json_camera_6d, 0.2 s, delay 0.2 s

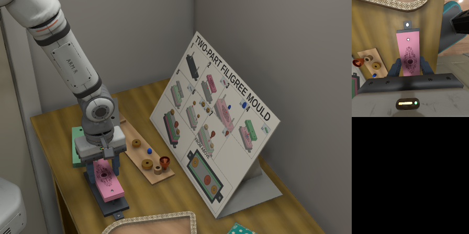R -176 139 1431, 0 77 64, -91 27 -32, 50. Base. Camera 1093, 0 -76 -65
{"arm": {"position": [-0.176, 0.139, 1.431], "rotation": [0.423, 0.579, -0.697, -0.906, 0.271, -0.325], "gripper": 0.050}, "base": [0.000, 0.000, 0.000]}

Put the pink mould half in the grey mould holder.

{"arm": {"position": [-0.176, 0.153, 1.443], "rotation": [0.423, 0.579, -0.697, -0.906, 0.271, -0.325], "gripper": 0.040}, "base": [0.000, 0.000, 0.000]}
